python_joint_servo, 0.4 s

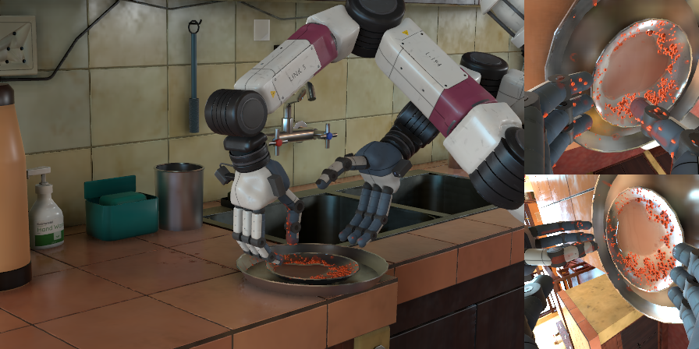R joints 132 -8 84 104 66 32 49, 418 327 270, 7 81 -58, -5 -58 -81, 110, tips 0 -65 145, 23 62 146, 0 63 146, -23 63 147. L joints 155 -1 -68 111 51 -83 -6, 430 460 230, -3 -38 -93, -8 -92 38, 34, tips 0 27 144, 23 -25 146, 0 -25 147, -23 -25 147. Torso joints 84. Camera -530 1410 590, 71 -68 -18, -69 -73 1
right.servo_j([2.296, -0.133, 1.467, 1.819, 1.148, 0.565, 0.859])
right.gripper.move(0.110)
right.move_thumb(0.000, -0.065, 0.145)
right.move_index(0.023, 0.062, 0.146)
right.move_middle(0.000, 0.063, 0.146)
right.move_ring(-0.023, 0.063, 0.147)
left.servo_j([2.714, -0.024, -1.190, 1.938, 0.895, -1.450, -0.098])
left.gripper.move(0.034)
left.move_thumb(0.000, 0.027, 0.144)
left.move_index(0.023, -0.025, 0.146)
left.move_middle(0.000, -0.025, 0.147)
left.move_ring(-0.023, -0.025, 0.147)
torso.move(0.084)

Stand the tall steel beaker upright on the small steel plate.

right.servo_j([2.303, -0.085, 1.472, 1.874, 1.144, 0.571, 0.868])
right.gripper.move(0.078)
right.move_thumb(0.000, -0.051, 0.145)
right.move_index(0.023, 0.040, 0.146)
right.move_middle(0.000, 0.042, 0.146)
right.move_ring(-0.023, 0.042, 0.147)
left.servo_j([2.727, -0.034, -1.193, 1.838, 0.878, -1.521, -0.010])
left.gripper.move(0.105)
left.move_thumb(0.000, 0.065, 0.145)
left.move_index(0.023, -0.062, 0.147)
left.move_middle(0.000, -0.064, 0.146)
left.move_ring(-0.023, -0.060, 0.146)
